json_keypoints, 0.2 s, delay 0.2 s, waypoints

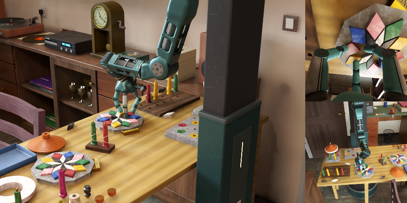R 409 -19 882, 0 0 -100, 35 94 0, 44, tips 0 -31 152, 26 15 153, -26 15 152. Base. Camera -837 1210 1615, 62 -69 -37, -75 -67 0
{"arm": {"points": [408.4, -19.0, 1001.8, 397.6, -49.3, 881.9, 420.3, 10.8, 881.8], "thumb": [0.0, -30.6, 152.2], "index": [26.1, 15.1, 152.7], "middle": [-26.4, 15.2, 152.3]}, "base": [0.0, 0.0, 0.000]}

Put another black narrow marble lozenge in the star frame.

{"arm": {"points": [443.3, -53.7, 1032.8, 437.1, -78.7, 912.9, 450.0, -29.1, 912.8], "thumb": [0.0, -23.9, 151.7], "index": [17.6, 10.0, 150.7], "middle": [-19.1, 11.1, 151.3]}, "base": [-0.1, 0.0, 0.000]}
